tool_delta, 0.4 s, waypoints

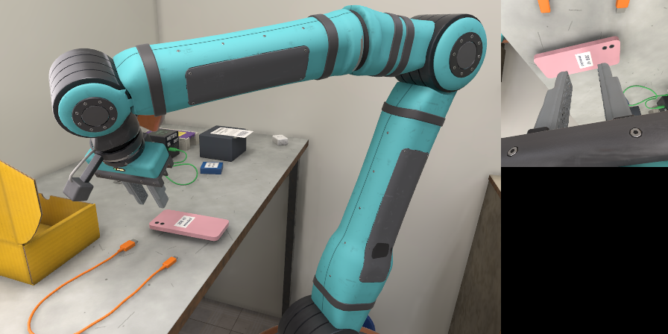R -162 272 555, 13 86 49, -96 -2 29, 28. Base. Camera 1248, 0 36 93, 100 -1 0

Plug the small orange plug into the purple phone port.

R573477511514499520500 B500500500
